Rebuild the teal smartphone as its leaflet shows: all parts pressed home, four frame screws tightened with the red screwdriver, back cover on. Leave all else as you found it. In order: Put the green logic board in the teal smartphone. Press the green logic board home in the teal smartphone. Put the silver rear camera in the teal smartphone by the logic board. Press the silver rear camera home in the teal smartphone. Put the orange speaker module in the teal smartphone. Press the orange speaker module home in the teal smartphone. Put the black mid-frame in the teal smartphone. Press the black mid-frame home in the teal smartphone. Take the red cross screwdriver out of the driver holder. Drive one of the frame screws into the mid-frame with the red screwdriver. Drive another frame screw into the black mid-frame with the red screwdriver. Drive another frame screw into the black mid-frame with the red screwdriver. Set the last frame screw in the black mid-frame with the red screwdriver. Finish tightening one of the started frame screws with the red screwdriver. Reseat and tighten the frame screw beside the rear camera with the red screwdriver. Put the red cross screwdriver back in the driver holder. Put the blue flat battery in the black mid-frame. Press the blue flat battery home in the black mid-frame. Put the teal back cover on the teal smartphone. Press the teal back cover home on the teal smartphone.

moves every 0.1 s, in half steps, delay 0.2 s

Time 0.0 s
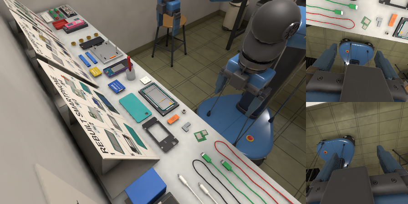C551 R517608445500600500438500578094e592574460 L558600331500600500438500578094e629561361

hold
B501499500
B505497500
R500500500 B509494500
B514491500
B518488500
B522485500
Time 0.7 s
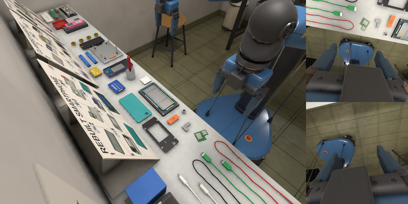C551 R514608445500600500438500578094e588574460 L554600331500600500438500578094e625561360

B525482500
B528481500
B530479500
B533478500
B534477500
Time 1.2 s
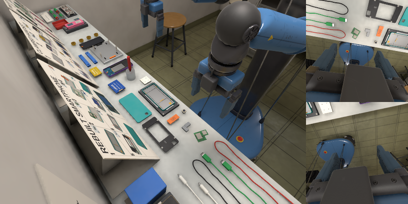C551 R496608444500600500438500578094e570574459 L536600330500600500438500578094e608561359

B535476500
B535476500
B535476500
B534477500
L502498500 B533478500
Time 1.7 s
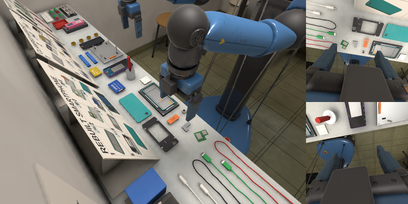C551 R472608442500600500438500578094e547574457 L512601328500600500438500578094e584561357

B531479500
B528481500
B524484500
B521486499
B517488500
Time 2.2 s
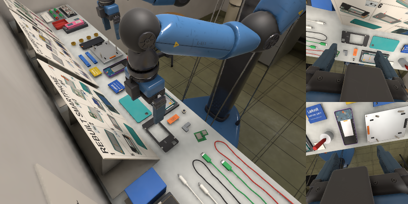C551 R451608440500600500438500578094e527574456 L491601327500600500438500578094e565561356

B513491500
B509494500
hold
hold
hold
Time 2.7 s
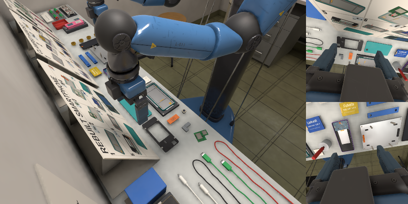C551 R445608440500600500438500578094e520574455 L485601326500600500438500578094e557561355

hold
hold
hold
L514510503500494500471
L536520504500484500500
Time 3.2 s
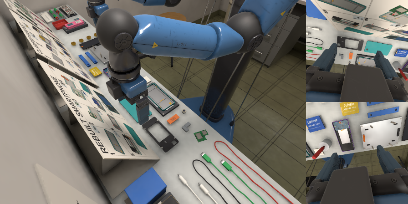C551 R445608440500600500438500578094e520574455 L486600326500600500438500578094e557561355

L560532507500472500500
L574540510500462500500
L583546512500452500500
L586548511500446500500
L586550511500442500500
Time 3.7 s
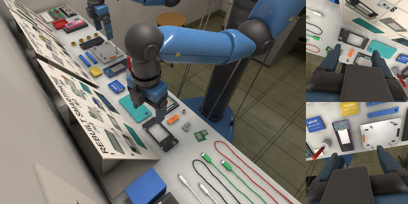C551 R445608440500600500438500578094e520574455 L502610328500600500417500556065e573569360

L586550511500440498500
L585550513500440498500
L587550513500440500500
L586550511500444500500
L582548510500450500500
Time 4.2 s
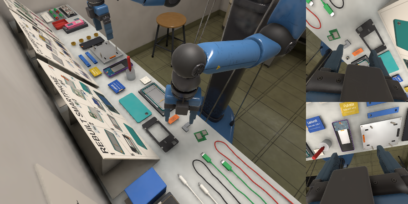C551 R445608440500600500438500578094e520574455 L526624331500600500400500503065e595575370

L572544510500458500500
L559540509500470500500
L540532505498482500500
L522524503498492498500
L508514502
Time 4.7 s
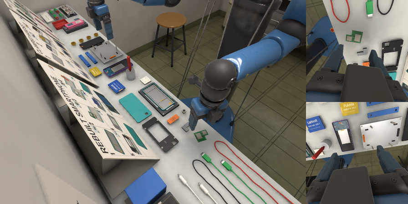C551 R445608440500600500438500578094e520574455 L544636333500600500405500468065e609574379

L502504500500500500500
hold
hold
L502518498
L503536497500502500500
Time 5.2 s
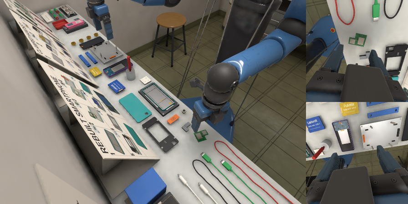C551 R445608440500600500438500578094e520574455 L544637333500600500406500467065e610574379

L501548496500504500500
L501554496500504500500
L500544498
L500530500
L502514500
